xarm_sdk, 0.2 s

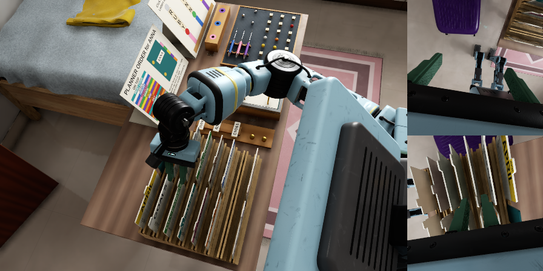R 571 -81 222, -1 40 -92, 100 1 -1, 22. L 370 225 389, 0 0 -100, 0 -100 0, 110. Base. Camera 356 151 1036, 20 -40 -89, -95 -29 -9
right.set_servo_cartesian([571.2, -80.9, 222.1, -179.3, -23.4, 90.4])
right.set_gripper_position(170)
left.set_servo_cartesian([369.6, 224.6, 388.7, 180.0, -0.1, 0.1])
left.set_gripper_position(850)
base.move(0.0, 0.0, 0.0)

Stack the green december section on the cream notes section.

right.set_servo_cartesian([572.1, -82.5, 212.0, -179.3, -23.4, 90.4])
left.set_servo_cartesian([369.7, 224.5, 388.7, 180.0, -0.1, 0.1])
base.move(0.0, 0.1, 0.0)
